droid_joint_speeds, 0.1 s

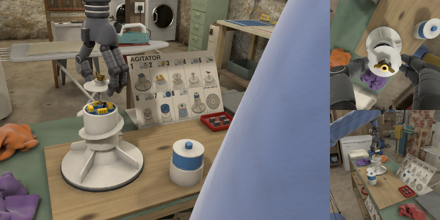R joints 125 28 -118 108 -71 25 -29, 728 -113 292, 0 0 -100, -96 -27 0, 80, tips 0 -54 176, 15 49 178, -15 48 178. Torso joints 670. Camera 64 217 576, 68 -58 -44, -63 -77 5

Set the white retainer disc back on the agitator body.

[-0.02, -0.01, 0.00, -0.01, 0.01, -0.01, 0.00, 0.57, 0.000, 0.000, 0.000, 0.000, 0.000, 0.000, 0.000, 0.000, 0.000, 0.001]
